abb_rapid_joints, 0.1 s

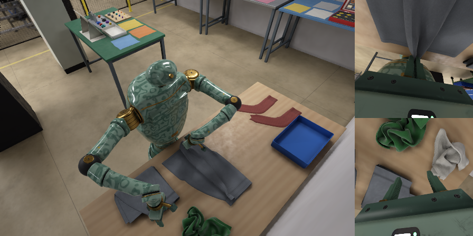R joints 123 65 -122 100 116 -83 16, 518 -396 982, 19 -1 -98, 64 -76 13, 67. L joints 93 12 -105 109 135 -89 117, 266 -1 896, -48 1 -88, -2 -100 0, 4. Torso joints 305. Base. Camera 801 -478 1975, -52 41 -75, 67 74 -6
T_ROB_R: MoveAbsJ [123.3,65.2,-121.8,99.6,116.0,-83.4,16.0], vmax, fine, tool0;
T_ROB_R: g_MoveTo 66.8;
T_ROB_L: MoveAbsJ [93.3,11.8,-104.6,109.3,135.4,-89.0,117.3], vmax, fine, tool0;
T_ROB_L: g_MoveTo 3.8;
Set_torso [305.3];
Set_base [0.0,0.0,0.0];

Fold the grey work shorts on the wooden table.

T_ROB_R: MoveAbsJ [123.2,65.2,-121.9,99.7,115.9,-83.4,16.1], vmax, fine, tool0;
T_ROB_L: MoveAbsJ [92.8,9.7,-105.0,107.3,135.2,-88.9,117.5], vmax, fine, tool0;
T_ROB_L: g_MoveTo 2.2;
Set_base [0.0,0.2,0.0];
